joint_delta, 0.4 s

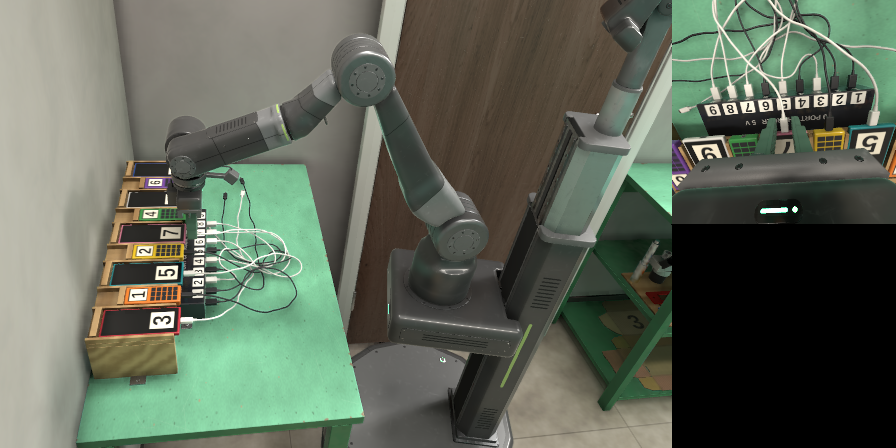R joints -12 43 70 0 67 -2, 634 54 115, 0 0 -100, -23 97 0, 21. Torso joints 357. Camera 335 989 895, -1 -79 -61, -99 -7 11

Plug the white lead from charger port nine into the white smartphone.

R544446557500498601500
